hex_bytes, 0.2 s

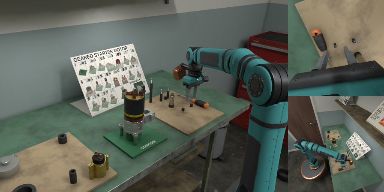R 268 588 1220, 0 100 0, -75 0 -66, 50. Base. Camera 654, 2 44 90, 100 -4 0

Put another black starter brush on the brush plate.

7FF7FA879800800800D1F800800800
